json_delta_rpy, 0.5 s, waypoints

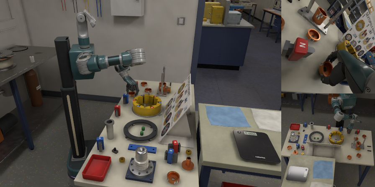R 374 -24 825, -9 -15 -98, 84 -54 1, 51, tips 16 13 124, 24 78 125, 6 79 125, -10 40 61, -21 40 55. Base. Camera 220 -1532 1601, 13 88 -46, 99 -15 0

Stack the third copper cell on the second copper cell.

{"arm": {"position": {"x": 79.1, "y": 26.8, "z": 54.1}, "rotation": {"roll": -0.4, "pitch": 0.5, "yaw": 3.0}, "grip": 0.38, "thumb": {"thumb_x": 0.8, "thumb_y": 19.4, "thumb_z": -2.9}, "index": {"index_x": -1.0, "index_y": -9.9, "index_z": -1.2}, "middle": {"middle_x": 0.0, "middle_y": -10.8, "middle_z": -2.2}, "ring": {"ring_x": 0.0, "ring_y": 1.1, "ring_z": -3.7}, "little": {"little_x": -0.2, "little_y": 0.8, "little_z": -2.5}}, "base": {"forward": 0.0, "left": -0.1, "turn_left": 0.0}}
